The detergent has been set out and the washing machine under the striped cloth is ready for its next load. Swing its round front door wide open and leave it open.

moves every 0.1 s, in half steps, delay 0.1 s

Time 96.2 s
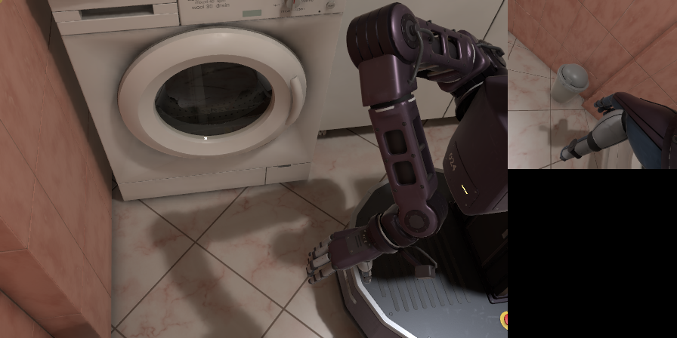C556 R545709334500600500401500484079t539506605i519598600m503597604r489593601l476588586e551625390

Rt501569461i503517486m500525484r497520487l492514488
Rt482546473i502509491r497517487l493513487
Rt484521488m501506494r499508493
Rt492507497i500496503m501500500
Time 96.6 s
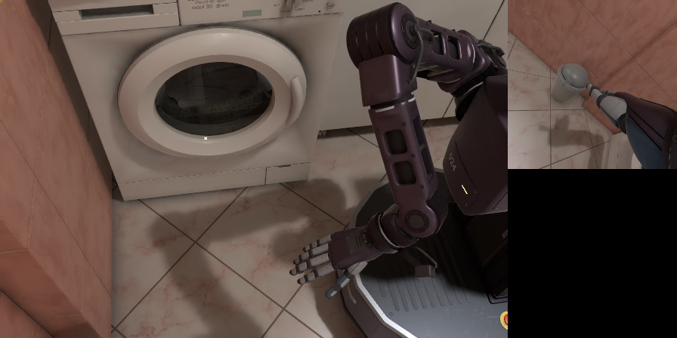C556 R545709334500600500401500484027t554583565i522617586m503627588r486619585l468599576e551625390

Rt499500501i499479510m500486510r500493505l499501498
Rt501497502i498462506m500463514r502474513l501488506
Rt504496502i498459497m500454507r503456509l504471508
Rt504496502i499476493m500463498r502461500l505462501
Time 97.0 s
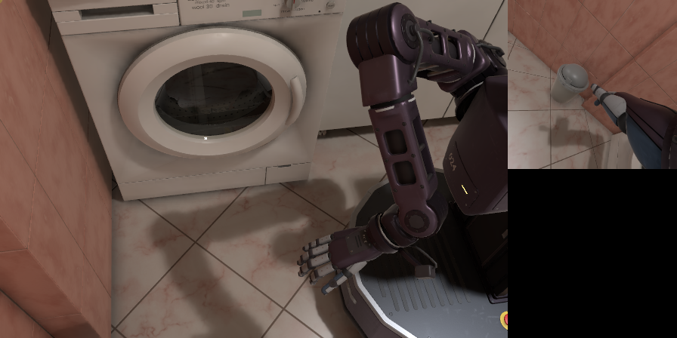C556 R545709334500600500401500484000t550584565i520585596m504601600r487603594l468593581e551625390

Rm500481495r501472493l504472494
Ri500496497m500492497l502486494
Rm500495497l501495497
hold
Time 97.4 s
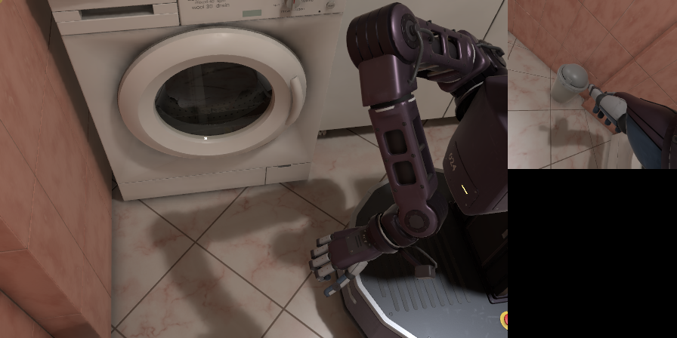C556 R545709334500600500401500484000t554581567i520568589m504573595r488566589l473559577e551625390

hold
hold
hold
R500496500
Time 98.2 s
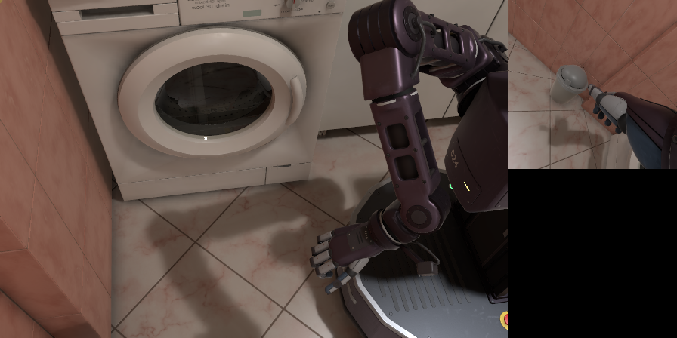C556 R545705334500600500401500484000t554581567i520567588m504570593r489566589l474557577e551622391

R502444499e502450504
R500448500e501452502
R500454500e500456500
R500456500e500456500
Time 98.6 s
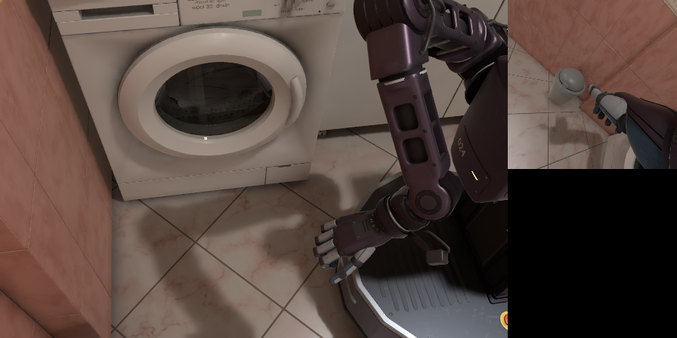C556 R545694334500600500401500484000t554581567i520567588m504570593r489566589l474557577e551613391

R500456500e500456500
R500456500e500456500
R502458499e499456498
R502456499e499454498
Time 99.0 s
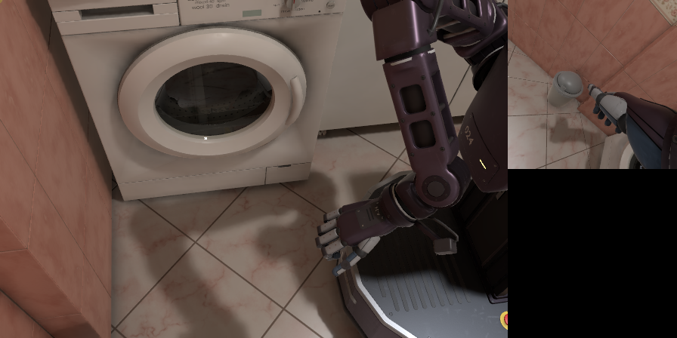C556 R545684334500600500401500484000t554581567i520567588m504570593r489566589l474557577e551601391

R502452499e500452500
R500452500e500454500
R500456500e500456500
R500462500e499460498
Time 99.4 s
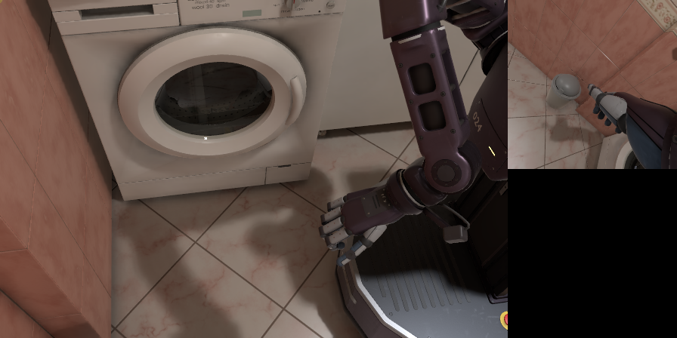C556 R545676334500600500401500484000t554581567i520567588m504570593r489566589l474557577e551594391

R502472499e498466494
hold
hold
hold
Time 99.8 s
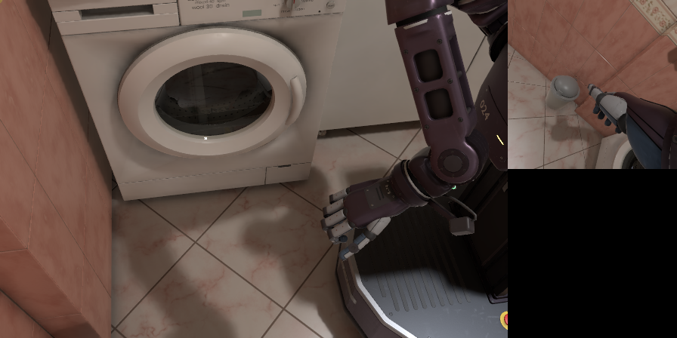C556 R545672334500600500401500484000t554581567i520567588m504570593r489566589l474557577e551588390

hold
hold
hold
hold
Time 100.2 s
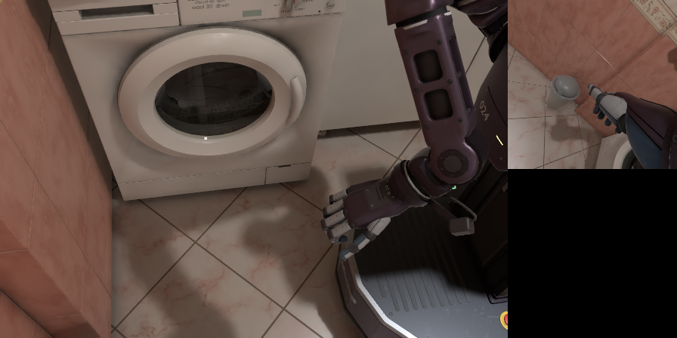C556 R545672334500600500401500484000t554581567i520567588m504570593r489566589l474557577e551588390

hold
hold
R501500497499500498500
R507502491497498493500
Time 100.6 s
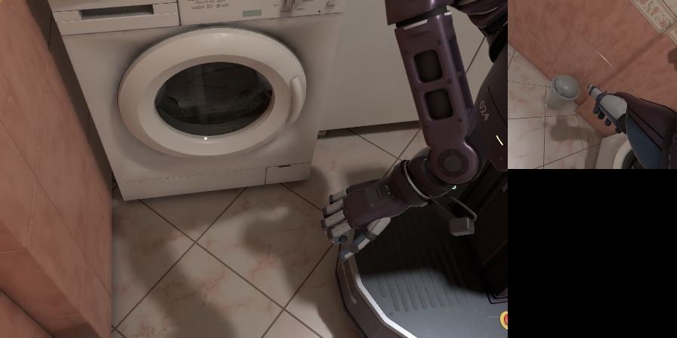C556 R545671334501600500401500484000t554581567i520567588m504570593r489566589l474557577e551588390

R512506477492494482500
R516510462485488470500e464538522
R519508448476486460500e448560531
R516504441469484453500e441576541
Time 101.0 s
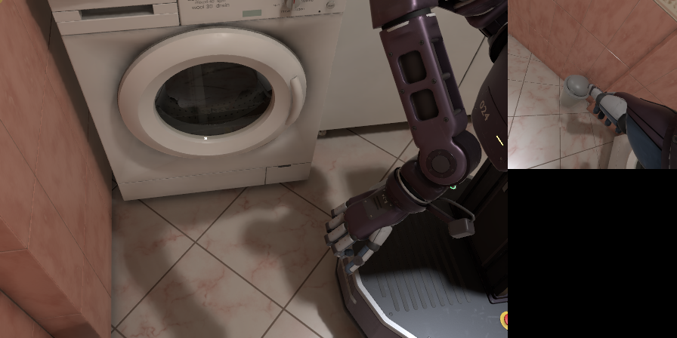C556 R548673328515599493403514478000t554581567i520567588m504570593r488566589l474557577e547592392

R506496434460482448500e440592548
R487490434451484447500e442606558
R461486440442490451500e448624566
R432490458438500457500e460632569
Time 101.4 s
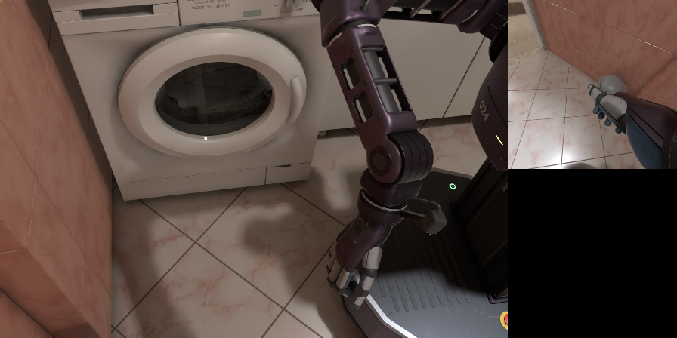C556 R549671315550582471416537461000t554581567i520567588m504570593r488566589l474557577e536609401

R402500479435510465500
R378518505439520474500e489640576
R362538529443528483500e505642576
R358560555453536492500e519632575
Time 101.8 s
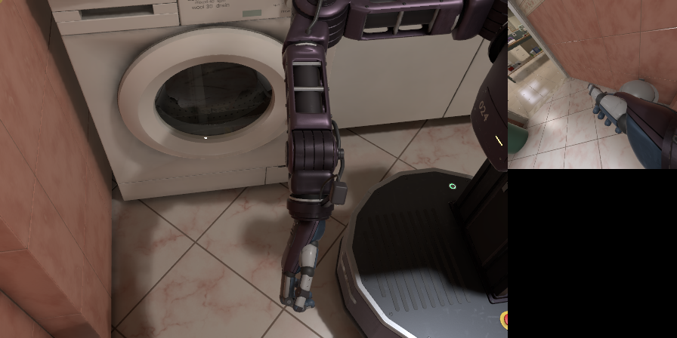C556 R525673312560546434420535451000t554580567i520567588m504570593r488566589l474557577e531642419

R368576572464540498500
R384584585474540500500
R404584585482536503500
R430572576489530505500
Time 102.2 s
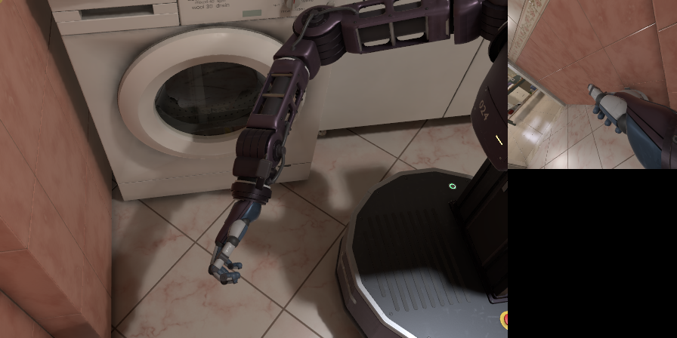C556 R503686325543531415410527465000t554580567i520567588m504570593r488566589l474557577e535658429

R455554557495522504500
R475530533499512503500
R490510511
R498502501500502500500
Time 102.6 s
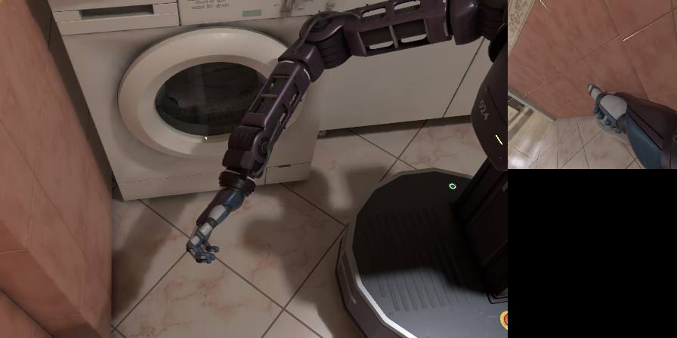C556 R494695335531529409406524476000t554580567i520567588m504570593r488566589l474557577e540666435

R502500499
hold
hold
hold
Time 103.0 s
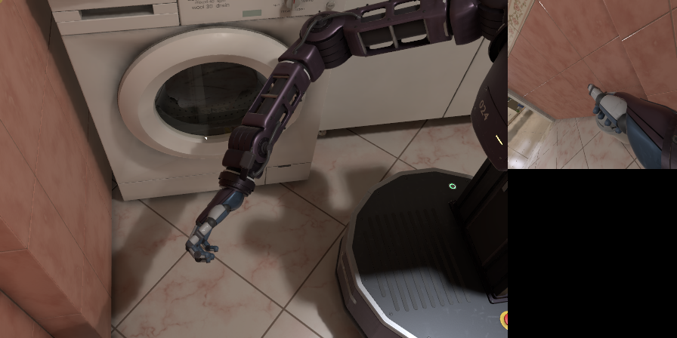C556 R494695335530529409406524476000t554580567i520567588m504570593r488566589l474557577e540666435

hold
hold
R503498497
R503496492494502502500
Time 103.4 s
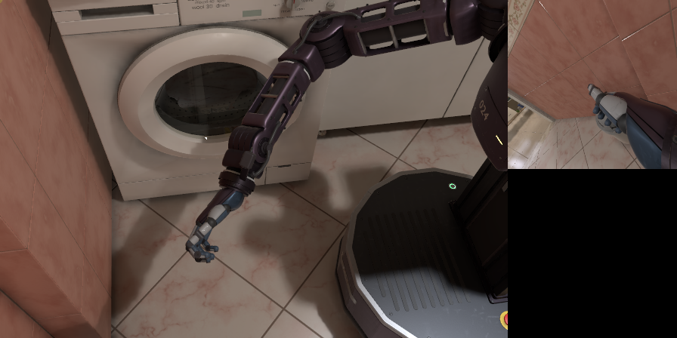C556 R494695335530529409406524476000t554580567i520567588m504570593r488566589l474557577e540666435

R504492485485506504500e513526494
R505488481475510507500e522544491
R505482481465516509500e531556487
R501478487458524509500e541566484
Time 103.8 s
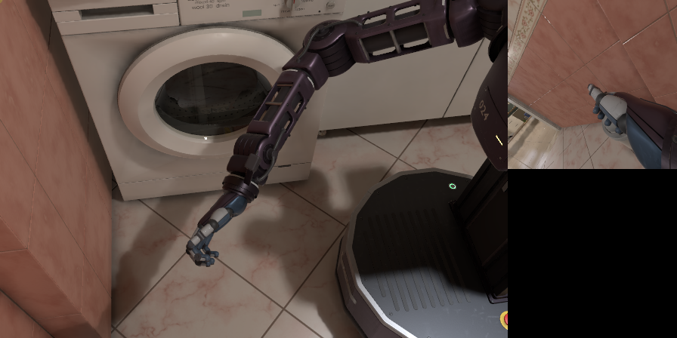C556 R494693332523515404404517479000t554580567i520567588m504570593r488566589l474557577e543673433

R494480502453536512500e554576483
R487486525448548511500e568584481
R479498557449562509500e583586481
R478516590453576507500e599588481
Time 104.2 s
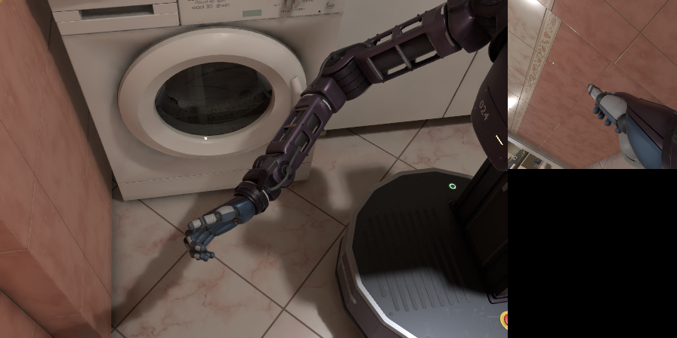C556 R491689334499487401400507501000t554580567i520567588m504570593r488566589l474557577e552684431

R481542628461590501500e609582481
R495570661472598495500e621574483
R519594690483606490500e628562484
R547612706493608483500e631552485
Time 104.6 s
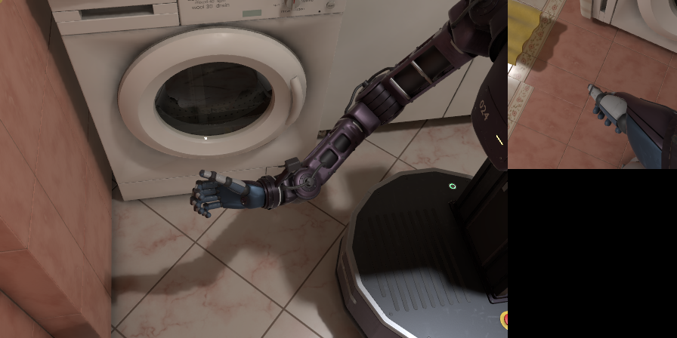C556 R487698363443466425418513556000t554580567i520567588m504570593r488566589l474557577e573701428

R579618710504606479500e628538484
R610618705510602474500e624524486
R632606689516596471500e614512488
R638588665520584472500e599506488
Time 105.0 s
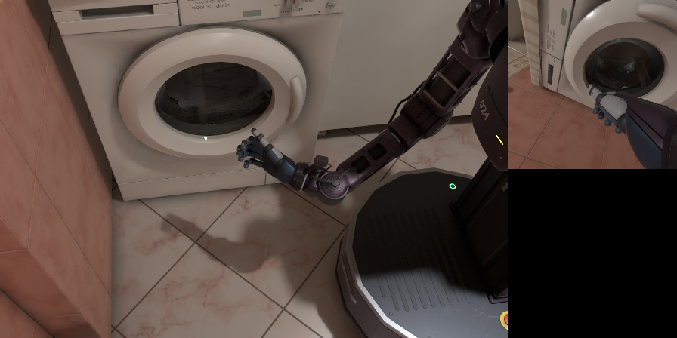C556 R503722406404480480477517596000t554580567i520567588m504570593r488566589l474557577e599709426

R635566636521572473500
R619546605518556477500
R593530573514542483500
R556516543509526490500
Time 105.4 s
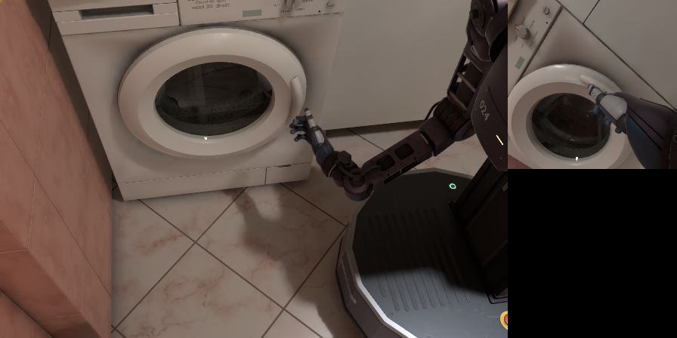C556 R528735433403498523523503597000t554580567i520567588m504570593r488566589l474557577e617709425

R522506517
R506502504
R499500498500502500500
R499500498
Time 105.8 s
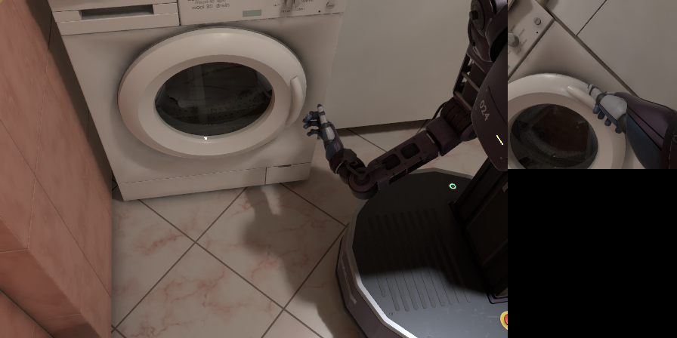C556 R533736437405500531531500595000t554580567i520567588m504570593r488566589l474557577e620708425

hold
hold
hold
hold
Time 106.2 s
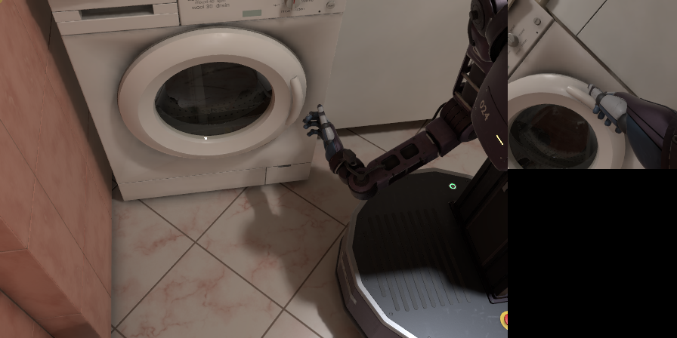C556 R533736437405500531531500595000t554580567i520567588m504570593r488566589l474557577e620708425

R499498498
hold
hold
hold
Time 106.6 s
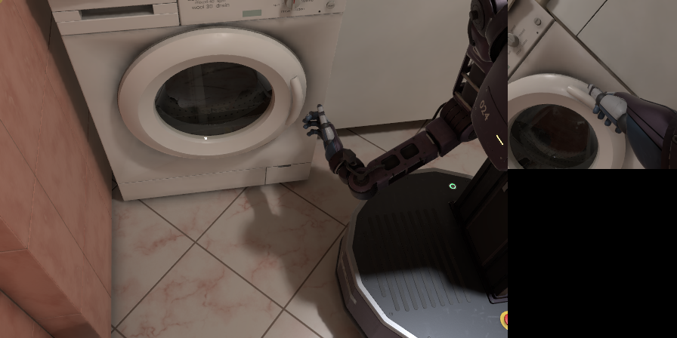C556 R533736437405500531531500595000t554580567i520567588m504570593r488566589l474557577e620708425

hold
R499500498
hold
hold
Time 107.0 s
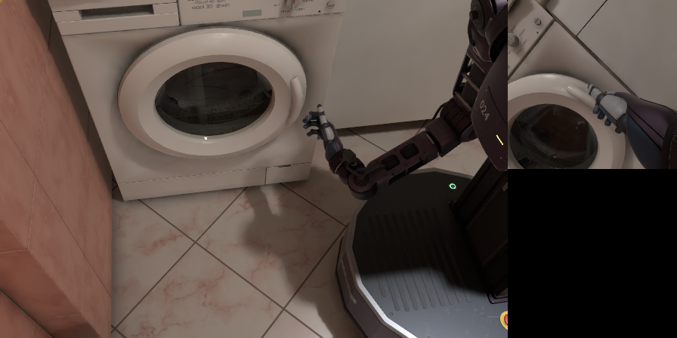C556 R533736437405500531531500595000t554580567i520567588m504570593r488566589l474557577e620708424

hold
hold
hold
hold
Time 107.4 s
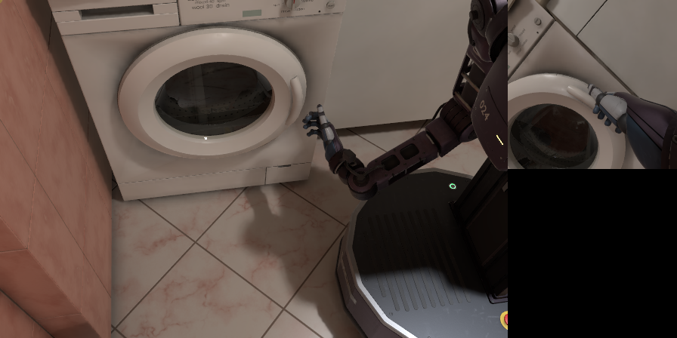C556 R533736437405500531531500595000t554580567i520567588m504570593r488566589l474557577e620708424

hold
hold
hold
hold
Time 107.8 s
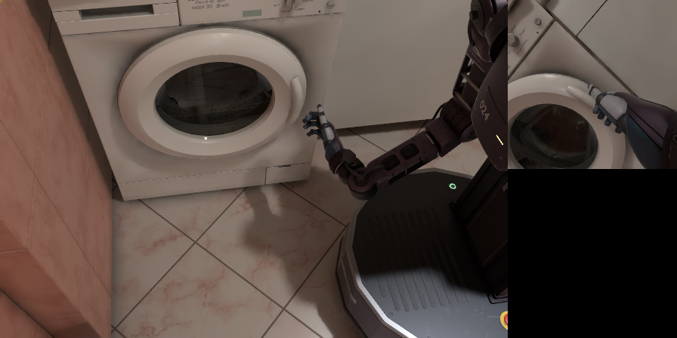C556 R533736437405500531531500595000t554580567i520567588m504570593r488566589l474557577e620708424

hold
hold
hold
hold
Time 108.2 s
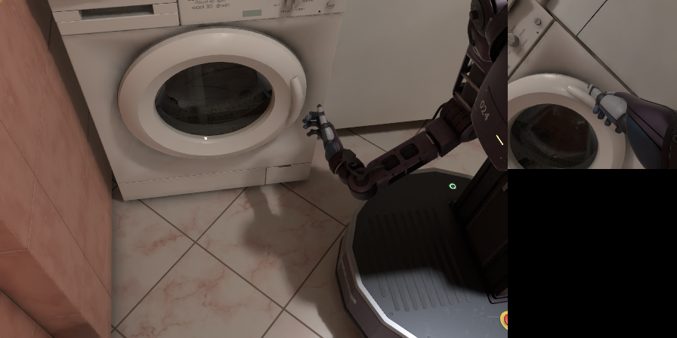C556 R533736437405500531531500595000t554580567i520567588m504570593r488566589l474557577e620708424

hold
hold
hold
hold
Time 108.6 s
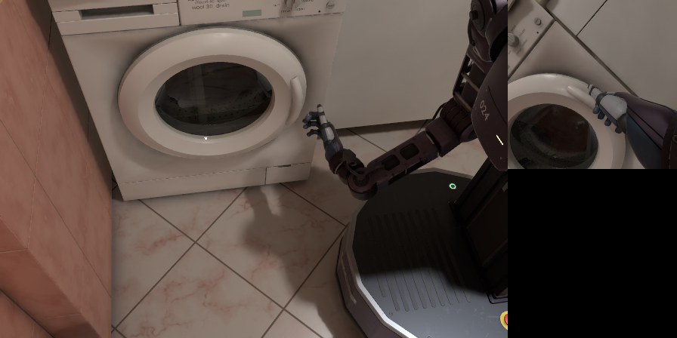C556 R533736437405500531531500595000t554580567i520567588m504570593r488566589l474557577e620708424

hold
hold
hold
hold
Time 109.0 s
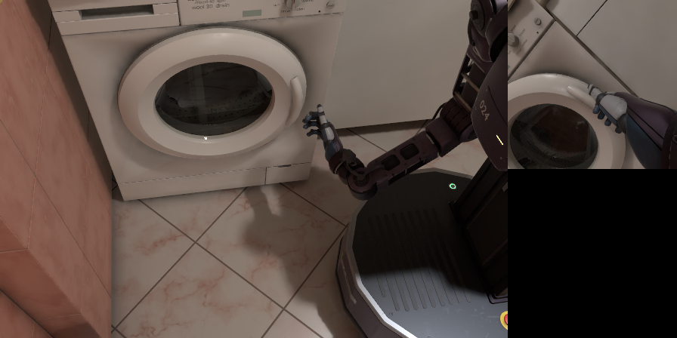C556 R533736437405500531531500595000t554580567i520567588m504570593r488566589l474557577e620708424

hold
hold
hold
hold
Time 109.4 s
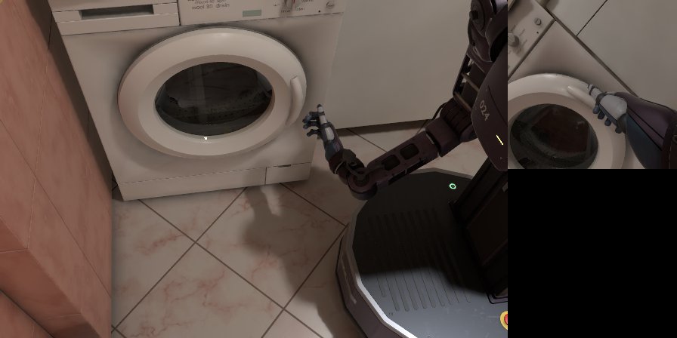C556 R533736437405500531531500595000t554580567i520567588m504570593r488566589l474557577e620708424

hold
hold
hold
hold
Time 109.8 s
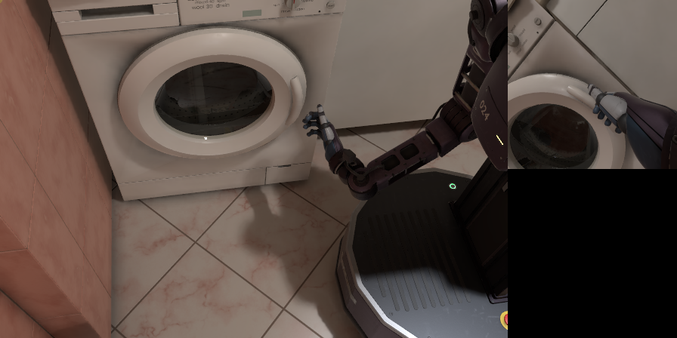C556 R533736437405500531531500595000t554580567i520567588m504570593r488566589l474557577e620708424

hold
hold
hold
hold
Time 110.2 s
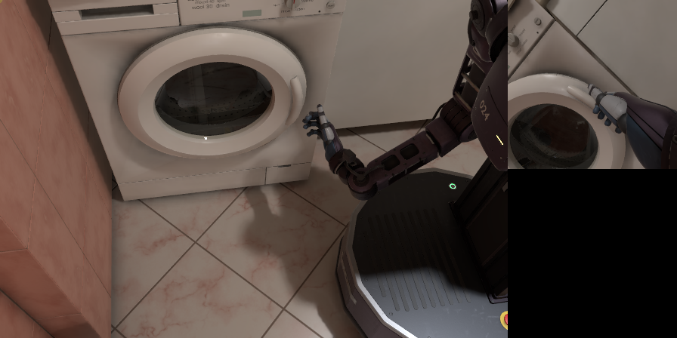C556 R533736437405500531531500595000t554580567i520567588m504570593r488566589l474557577e620708424

hold
hold
hold
hold
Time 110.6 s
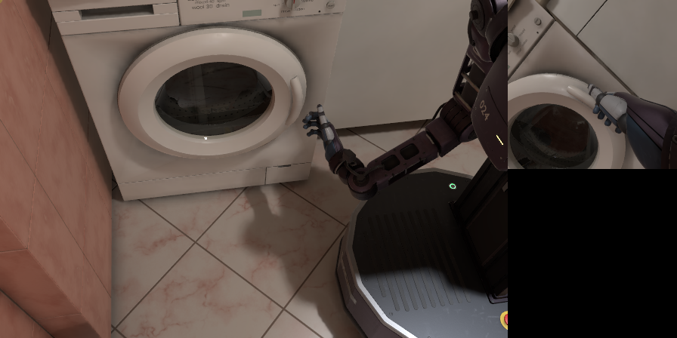C556 R533736437405500531531500595000t554580567i520567588m504570593r488566589l474557577e620708424

hold
hold
hold
hold
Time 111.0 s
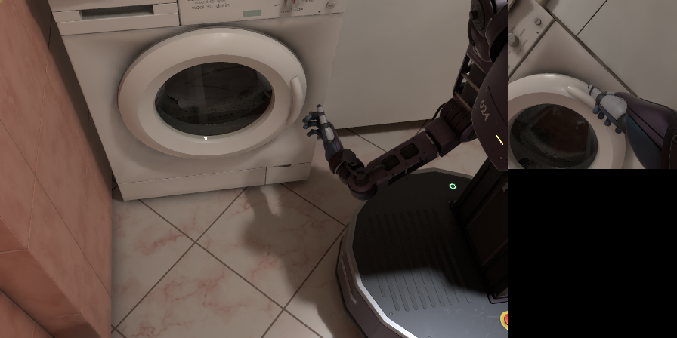C556 R533736437405500531531500595000t554580567i520567588m504570593r488566589l474557577e620708424

hold
hold
hold
hold
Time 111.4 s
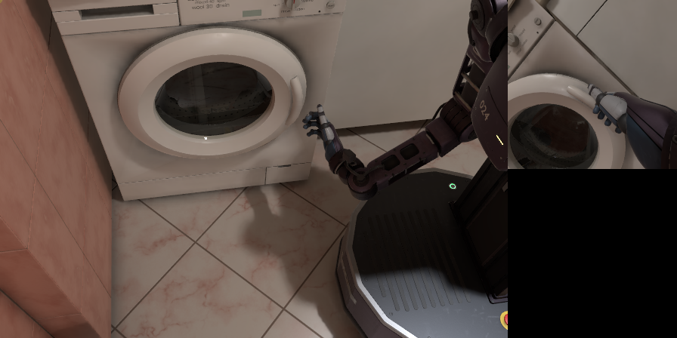C556 R533736437405500531531500595000t554580567i520567588m504570593r488566589l474557577e620708424

hold
hold
hold
hold
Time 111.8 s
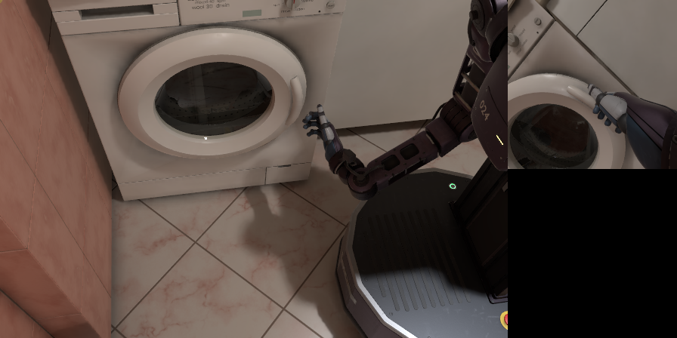C556 R533736437405500531531500595000t554580567i520567588m504570593r488566589l474557577e620708424

hold
hold
hold
hold
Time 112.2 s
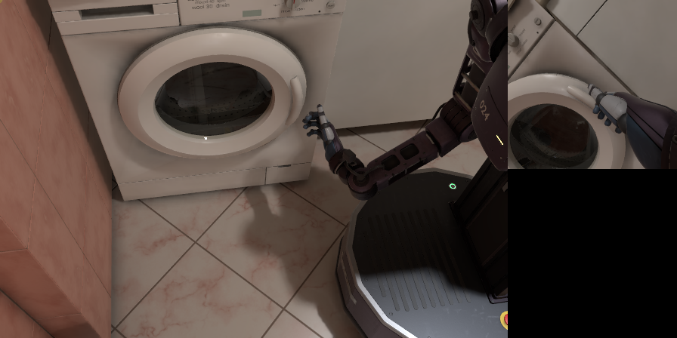C556 R533736437405500531531500595000t554580567i520567588m504570593r488566589l474557577e620708424

hold
hold
hold
hold
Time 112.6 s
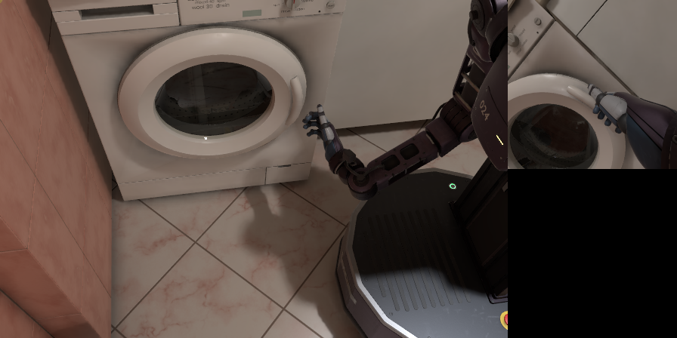C556 R533736437405500531531500595000t554580567i520567588m504570593r488566589l474557577e620708424

hold
hold
hold
hold
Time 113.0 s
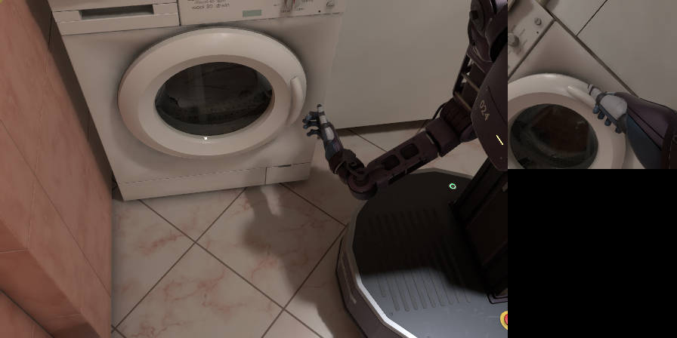C556 R533736437405500531531500595000t554580567i520567588m504570593r488566589l474557577e620708424

hold
hold
hold
hold
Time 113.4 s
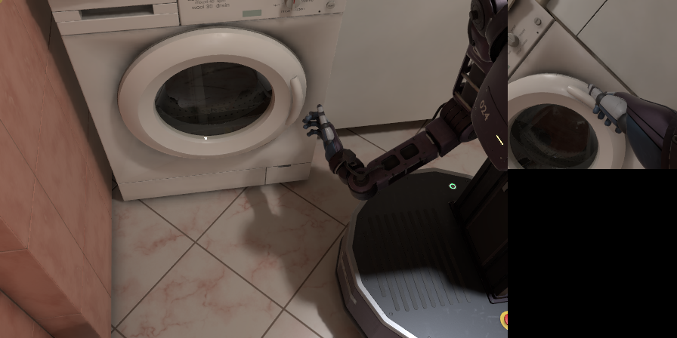C556 R533736437405500531531500595000t554580567i520567588m504570593r488566589l474557577e620708424

hold
hold
hold
hold
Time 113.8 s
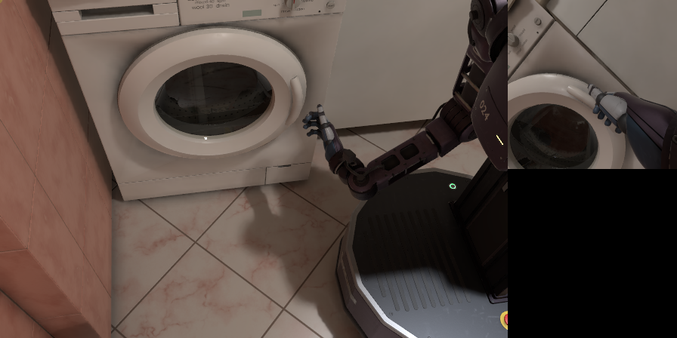C556 R533736437405500531531500595000t554580567i520567588m504570593r488566589l474557577e620708424

hold
hold
hold
hold
